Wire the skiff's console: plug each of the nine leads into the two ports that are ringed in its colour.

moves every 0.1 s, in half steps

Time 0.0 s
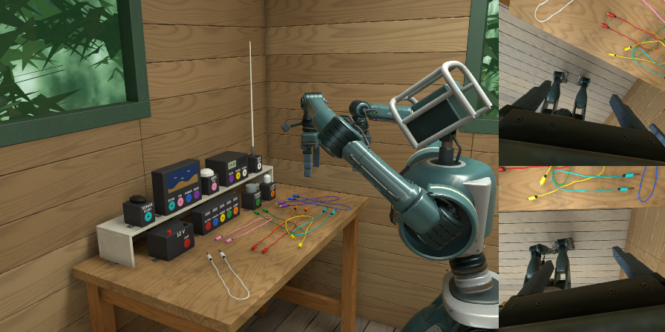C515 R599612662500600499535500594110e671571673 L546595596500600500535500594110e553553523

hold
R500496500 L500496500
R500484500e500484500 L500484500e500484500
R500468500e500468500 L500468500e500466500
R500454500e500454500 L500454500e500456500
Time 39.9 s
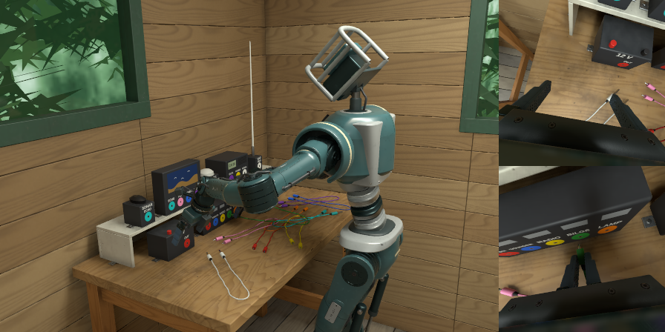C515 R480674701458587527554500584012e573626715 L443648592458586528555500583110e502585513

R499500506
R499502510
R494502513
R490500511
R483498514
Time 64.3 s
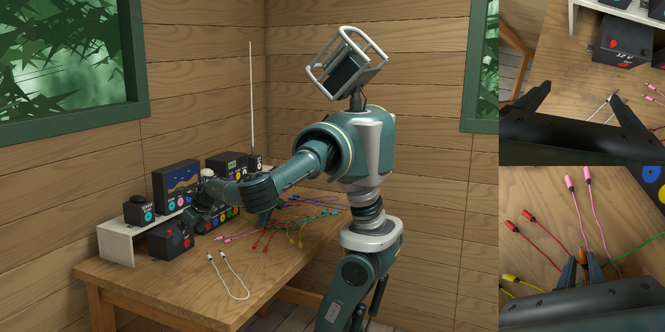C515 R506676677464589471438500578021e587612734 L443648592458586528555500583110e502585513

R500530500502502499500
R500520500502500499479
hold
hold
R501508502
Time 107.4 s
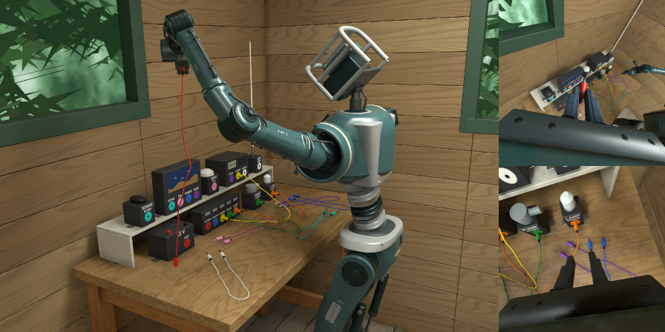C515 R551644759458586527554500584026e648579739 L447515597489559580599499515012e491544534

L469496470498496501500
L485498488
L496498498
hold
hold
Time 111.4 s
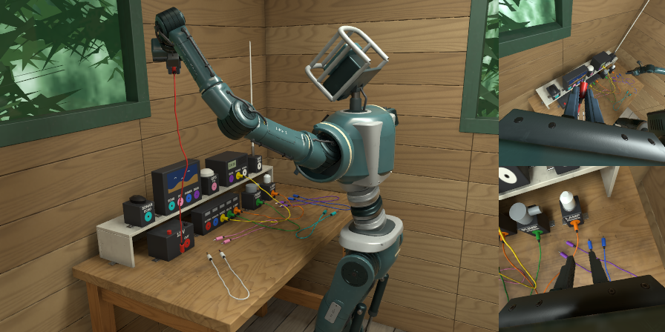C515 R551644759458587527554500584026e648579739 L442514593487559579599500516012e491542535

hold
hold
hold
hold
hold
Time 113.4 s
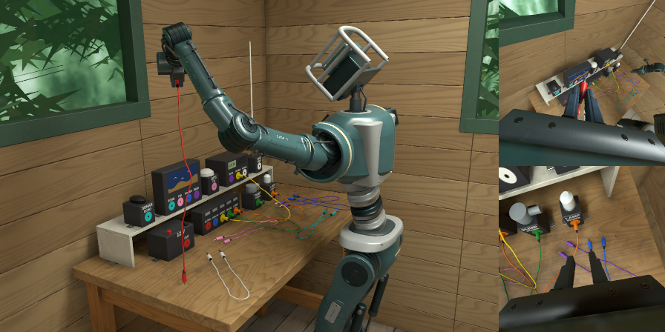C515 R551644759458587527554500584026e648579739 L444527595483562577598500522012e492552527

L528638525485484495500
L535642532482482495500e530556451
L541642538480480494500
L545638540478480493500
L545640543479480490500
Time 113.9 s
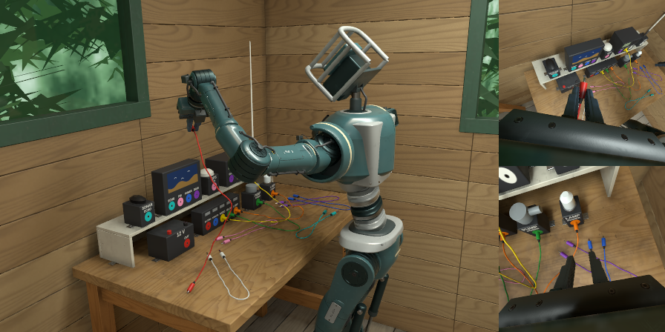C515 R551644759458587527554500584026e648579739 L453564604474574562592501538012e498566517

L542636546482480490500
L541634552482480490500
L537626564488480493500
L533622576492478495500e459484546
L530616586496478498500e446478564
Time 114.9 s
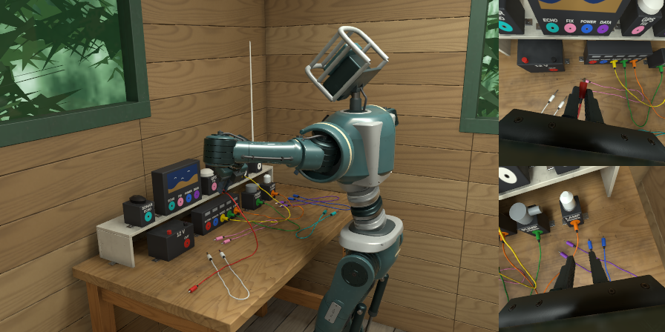C515 R551644759458587527554500584026e648579739 L471628643463585538572500569012e476566551

L520612592500478500500e468548645
L513610589502480499500e483556635
L495602580499480498500e497560612
L474598570498482497500e506560589
L453590557498484497500e511556567
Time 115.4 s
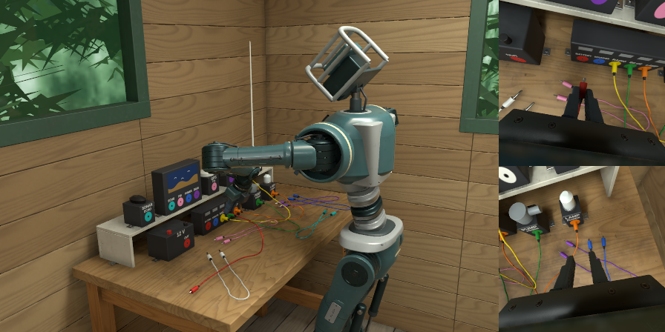C515 R551645759458587527554500584026e648579739 L472656664459586530559500581012e472581583

L445580543499488498500e512546552
L452568529500492500500
L463554520
L476534511500498500500
L487520506
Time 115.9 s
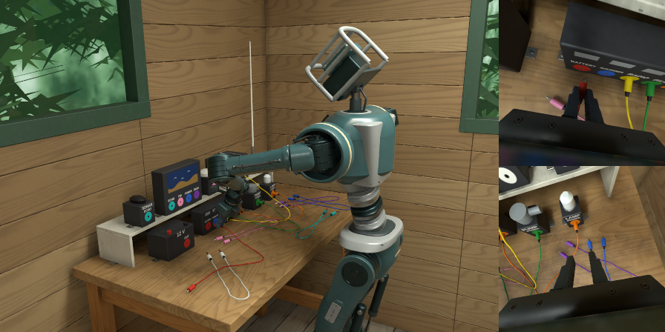C515 R551644759458587527554500584026e648579739 L462673672458587527554500584012e475591591

L495508503
hold
L497500499
hold
L497500499
L492500495500498500500
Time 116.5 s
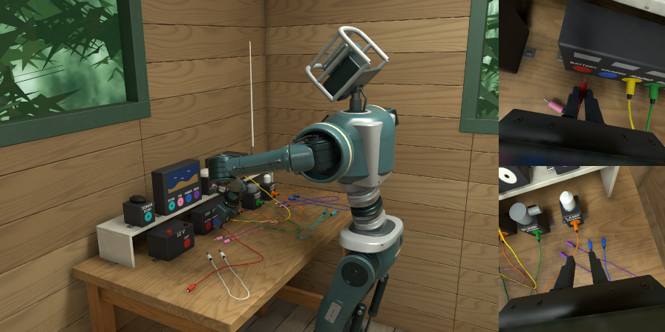C515 R551644759458587527554500584026e648579739 L461674672458587527554500584012e475591592

L487500492
L483500497500498500500
L482500502
L480498510
L477498515
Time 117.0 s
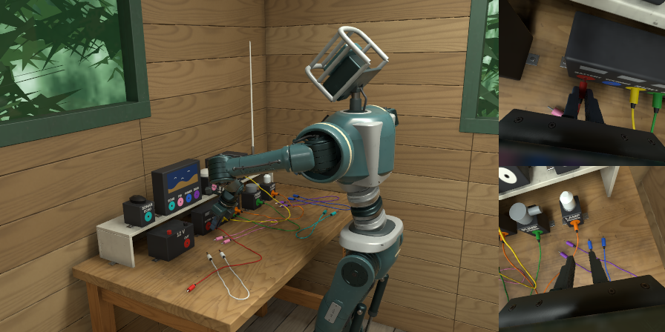C515 R551644759458587527554500584026e648579739 L457674672458587527553500585012e475591592

L472496516e503492515
L467496515
L468496514
L475496509
hold
hold
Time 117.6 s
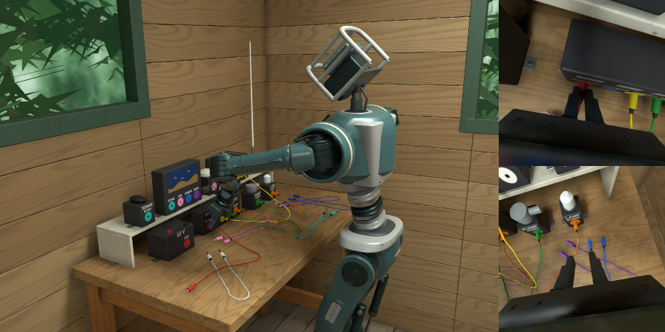C515 R552644759458586527554500584026e648579739 L455674674460588526553500585012e476591594

L483496507
L489496502
L496498501
L499498498501498504515
hold
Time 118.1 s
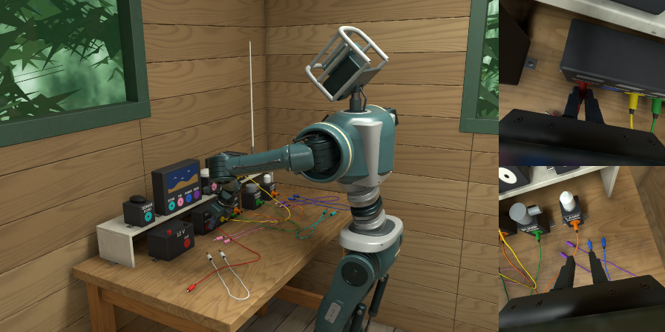C515 R551644759458587527554500584026e648579739 L455674674458587526553500585016e476591594

L499498498501500502500
hold
R500502500
R496512505 L505496497
R493526512 L513486491
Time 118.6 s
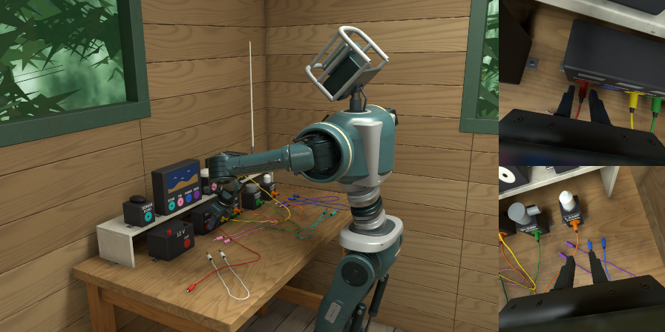C515 R551646760458587527554500584026e647579739 L456673673458587526553500585027e475591593

R488550522 L527468482500494500500
R482570531 L538454470500486500500
R479582538500502500500 L544442454500476500500e490468473
R481580536 L545440437500464500500e490468471
R486560526 L528454415498454501500e491476461
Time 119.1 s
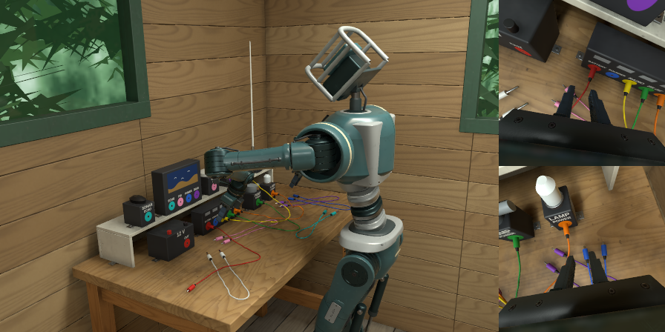C515 R546664768458587527555500584026e639587742 L466660662453586518535499594027e473584586

R491538515 L506474396498446501500e492490448
R494516509 L485494378499442498500e494496432
L473508367499442498500e498504420
L468516363499442498500e502506412
L470516362498442501500e508508414
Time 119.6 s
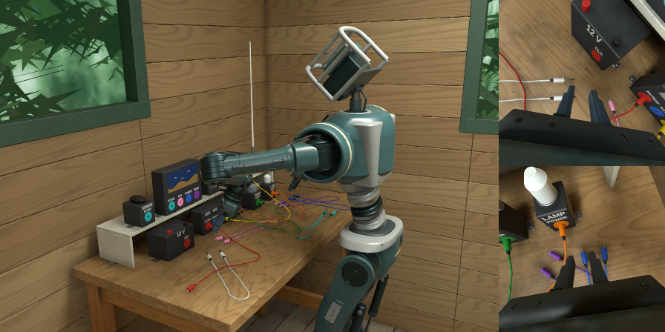C515 R545668769458587527555500584026e636589742 L461660629451587493484499599027e472584568

L470516362498444501500e513504415
L471516364500444500500e519500409
L471516364499444498500e524500413
L472516366499444498500e527494418
L470514367498444501500
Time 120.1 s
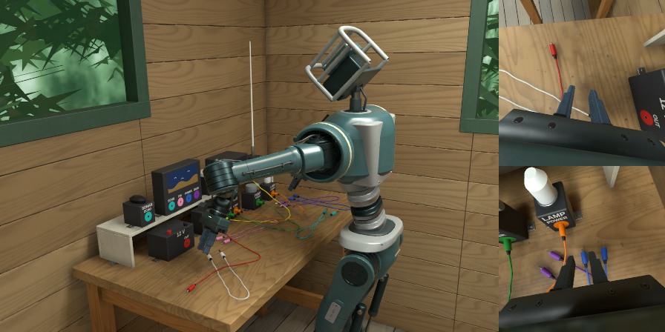C515 R545668769458587527555500584026e636589742 L454664593461587469438500579027e478584545

L471514368498444501500
L474512381500450500500
L480512396500456500500
L485508426500468500500
L491504458500480500500
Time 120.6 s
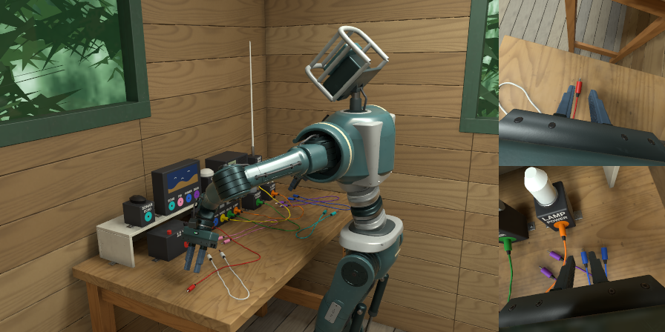C515 R545667769458587527555500584026e636589742 L449667567475587457413500550027e485583530

L497502481
hold
hold
hold
L498508501
L498518501500498500500
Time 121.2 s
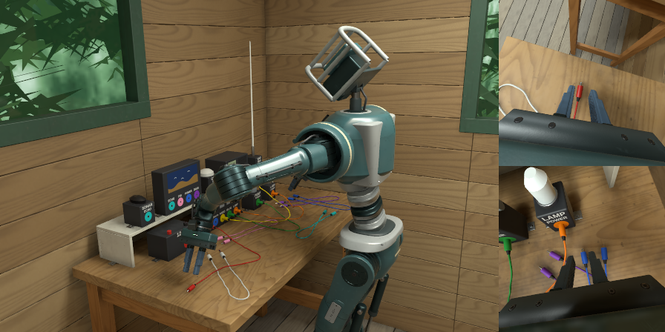C515 R545668769458587527555500584026e636589742 L449667566476587456412500548027e486583529

L500534500500496500500
L501546502500496500500e484512527
L501550502500496500500
L499542503
L500532500
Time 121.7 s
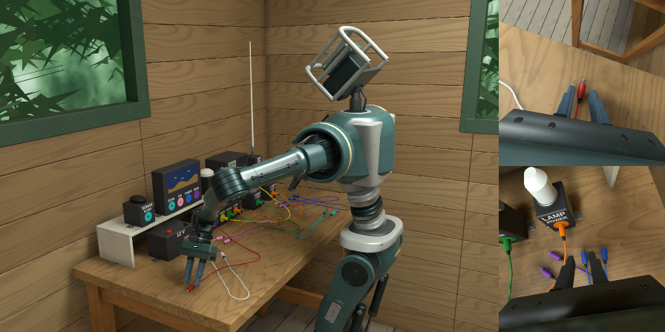C515 R545668769458587527555500584026e636589742 L449678566478587455411500545027e483587534

L501520502500500500473
L500508500
hold
hold
hold
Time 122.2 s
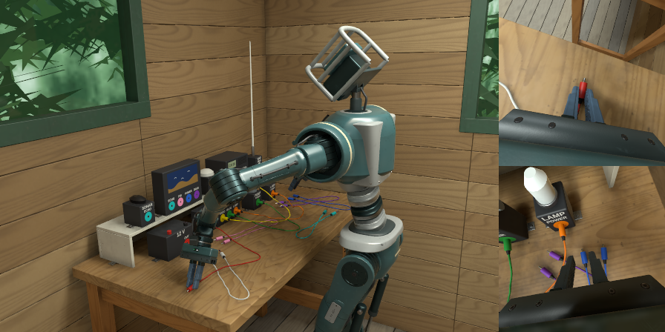C515 R545668769458587527555500584026e636589742 L449680566478587455411500545012e483588536

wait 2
L499496498
L500484500500502500500
L498462504500508500500
L499442510500516500500
L500440529500530500500
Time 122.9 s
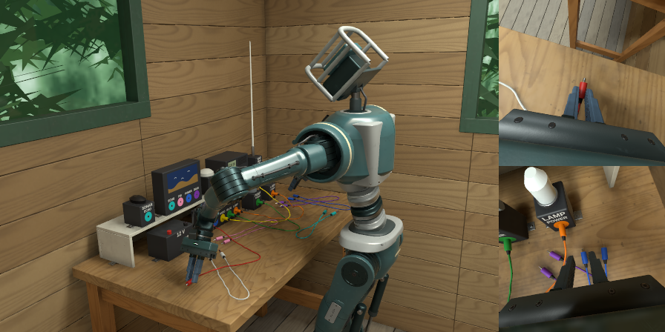C515 R545668769458587527555500584026e636589742 L449673567475587457413500550012e484585532

L501448549500544500500
L502466573500556500500
L505482588500562500500e485496524
L506492597500566500500e480498535
L508496600500566500500e479500538
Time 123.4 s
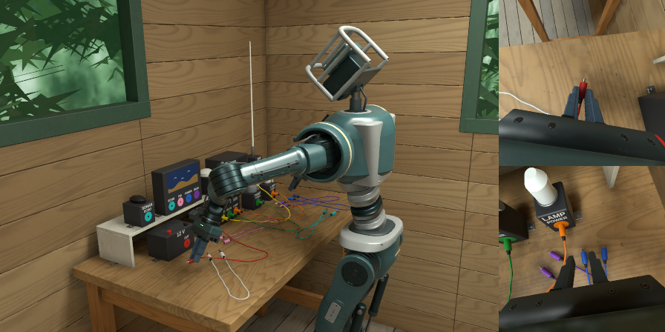C515 R545667769458587527555500584026e636589742 L449665586457587474447500585012e482583535

L509498602500566500500e479498538
L509496602500566500500
L511494600500566500500
L509496602502566499500
L503500596502566499500
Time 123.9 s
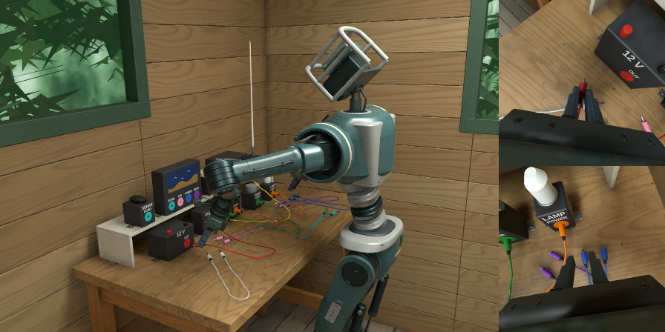C515 R545668769458587527555500584026e636589742 L452664613450587502505500600012e478583545

L496504589500564500500e487494535
L487514575501558502500e489496534
L476526559502548499500e491500530
L475538538502534499500
L477538523500520500500
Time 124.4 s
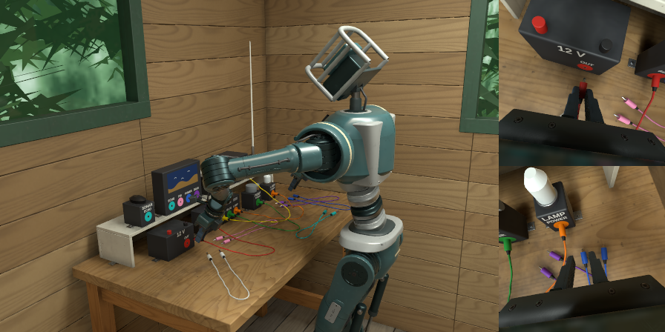C515 R545667769458587527555500584026e636589742 L447669631457587525550500587012e475583553

L486532512500510500500
L492520505500504500500
L498512501
hold
hold
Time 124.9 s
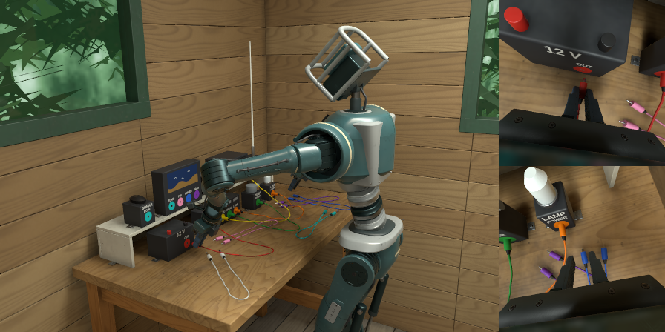C515 R545668769458587527555500584026e636589742 L445674632458587527554500584012e474585555

hold
hold
hold
L499498498
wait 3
L496500498
L491500497500498500500
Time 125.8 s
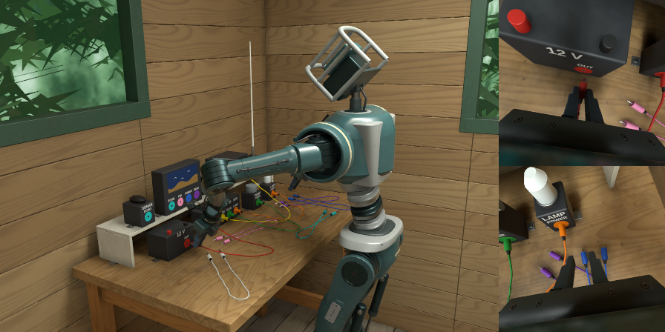C515 R545668769458587527555500584026e636589742 L445674632458587527554500584012e475585555

L487500499
L487498502
L482498509
L477498515
L473498518
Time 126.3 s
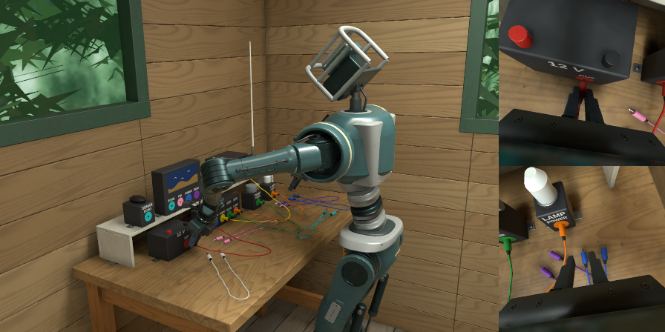C515 R545667769458587527555500584026e636589742 L441674633458587526553500585012e474585557

L472494519
L475494516
L480494513
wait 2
L488496508
L493498504
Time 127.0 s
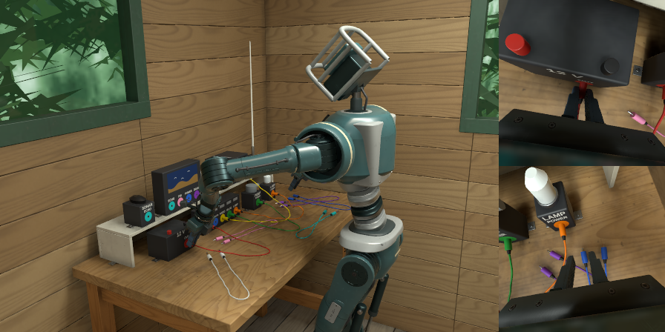C515 R545667769458586527555500584026e636589742 L439674634459588525553500585012e474585559

L497498502e501500497
L500498500502500503515e501498497
Le501500497
hold
L502502499
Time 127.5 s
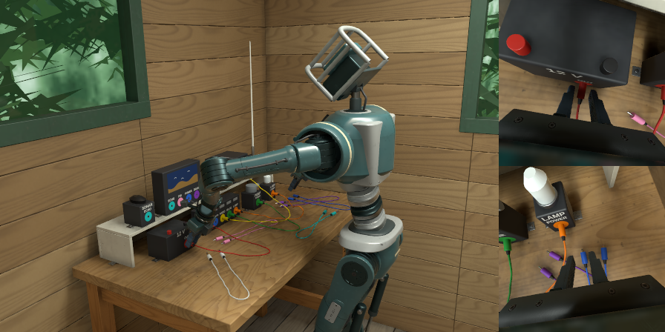C515 R545668769458587527555500584026e636589742 L439673634458587526553500585027e474585558

R502498499 L502500499
R504488495 L507494496
R505474490 L512488492
R510450479 L522478493500494500500
R515430469 L531474496500486500500
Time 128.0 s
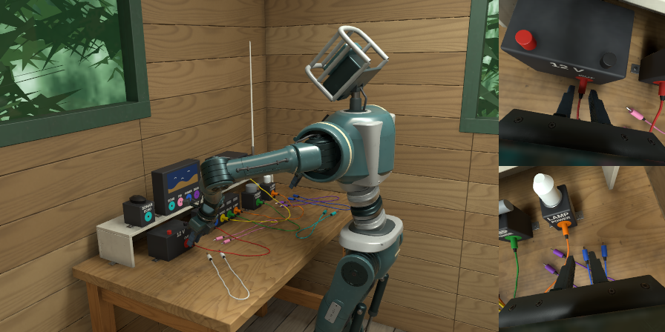C515 R546662767458587527555500584026e639586742 L442671633457587526552500586027e474584556

R520418465500498500500 L536474508500474500500e496492512
R520420465 L539480523500460500500
R514440474 L538490540500448500500
R508464483 L536498551500438500500
R505484492 L534502556500434500500e497524609
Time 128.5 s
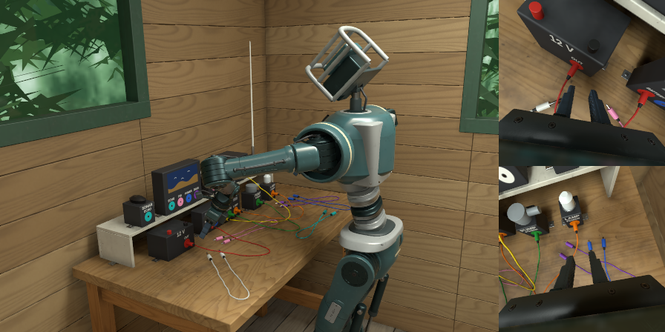C515 R551645759458587527554500584026e647580739 L451667639451587508516500599027e473587568

L537500557500434500500
L537500557500434500500
L538500554500436500500
L535500549500442500500
L531500544500450500500e528518580
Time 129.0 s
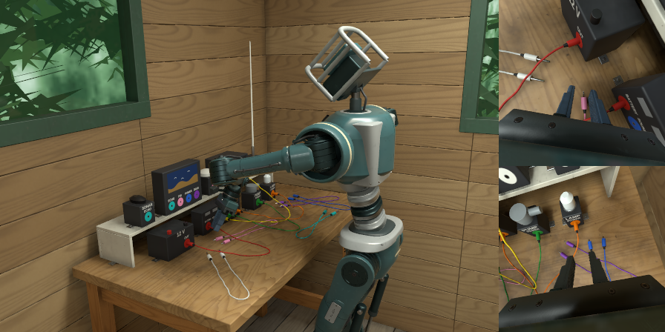C515 R551644759458587527554500584026e647579739 L461667654454587480459500591027e477594595

L522500531500464500500e523510557
L513500520500476500500e516506535
L505500508
hold
hold
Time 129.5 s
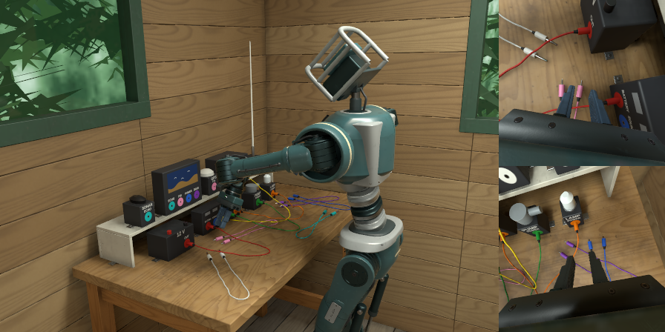C515 R551644759458587527554500584026e647579739 L464667659459587471442500582027e480595604

hold
L500508500500500500494
L499518498500498500500
L499534498
L499544498499496503500
L500546500
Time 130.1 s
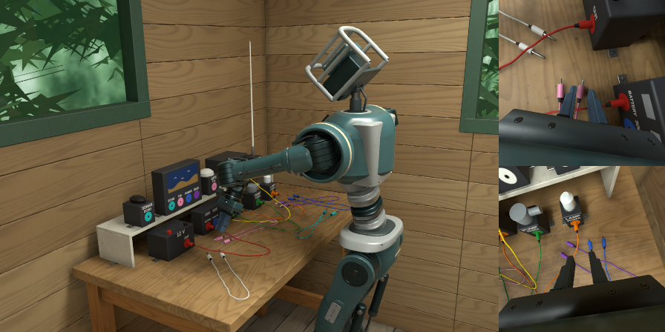C515 R551644759458587527554500584026e647579739 L464673658459586470441500581021e482599605

L500542500500498500500
L500530500
L500518500500500500479
L500508500
hold
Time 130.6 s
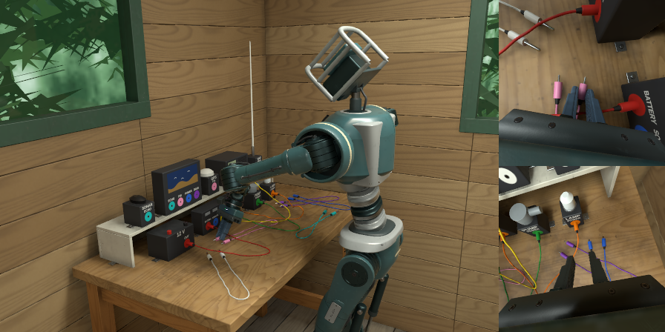C515 R551644759458587527554500584026e647579739 L464680659459586470440500580014e484603607

hold
L500500500
L500492500
L500480500
L501458502500502500500e487472494
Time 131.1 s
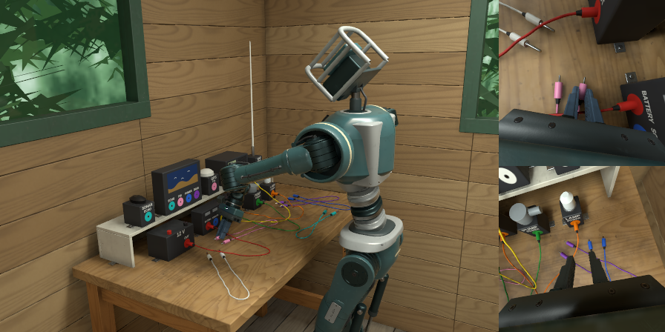C515 R551644759458587527554500584026e647579739 L464678658459586470440500580012e484602606

L502436503500506500500e482460490
L507408507499514503500e478446488
L513386513498524504500e479436490
L518368517498534504500e480428487
L520360520498542504500e483420489
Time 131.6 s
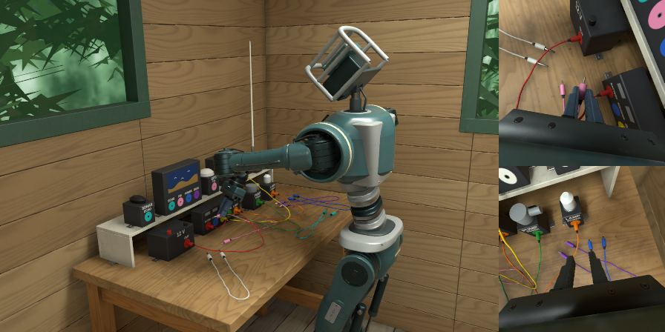C515 R551644759458587527554500584026e647579739 L467653661453585477455499589012e478588603

L523356523496544505500
L525354524497546507500
R500498500 L525356524499544506500e499420491
L525356524499544506500e507396488
L527356523498546508500e513394487
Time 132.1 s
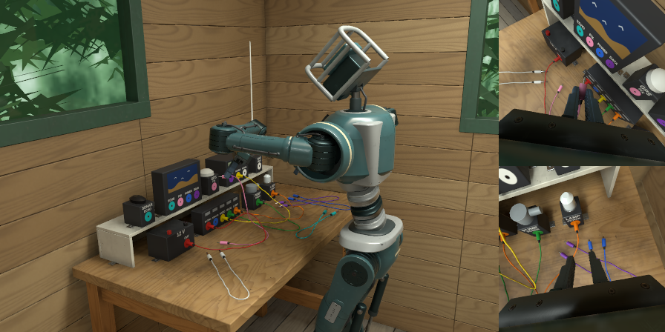C515 R551644759458587527554500584026e647579739 L473615667443582497494499600012e477565600

L532358520498546508500e515408478
L535358513502546511500e514426474
L540356510503546512500e515430469
L544358505504546514500e517436467
L545358504505546516500e519442466
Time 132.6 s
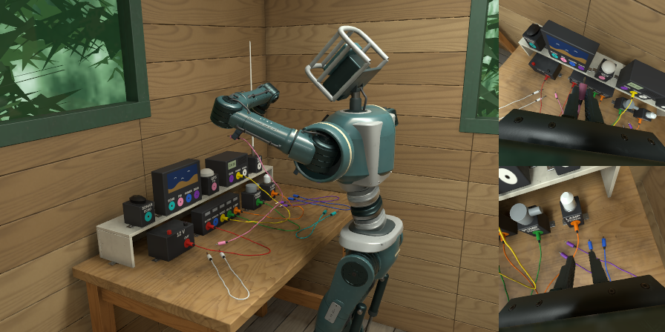C515 R551644759458587527554500584026e647579739 L483578671439576524536500593012e481544593

L545358504507546514500e520448465
L548358504509546513500e521452467
L548358504510546512500e519458471
L550358503512546514500e520462475
L552360502512544511500e521466481
